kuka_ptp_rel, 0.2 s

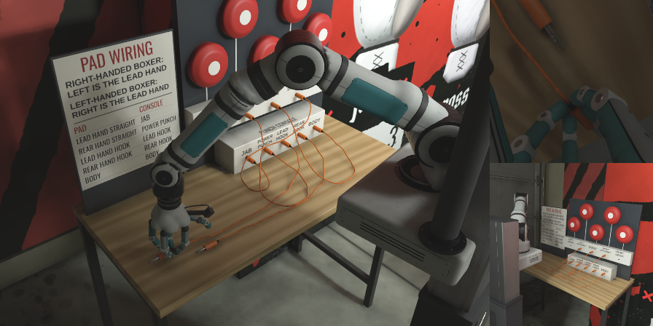R joints -41 56 84 2 39 -45, 524 406 40, 0 4 -100, 11 99 4, 89, tips 0 -119 127, 12 -4 147, 13 14 147, -13 14 147, -11 -4 146. Torso joints 761. Base. Camera -245 955 942, 56 -61 -56, -73 -68 1

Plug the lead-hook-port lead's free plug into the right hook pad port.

PTP_REL {A1 -0.02, A2 -1.31, A3 0.57, A4 -0.04, A5 0.75, A6 0.07}
GRIP(73.4)
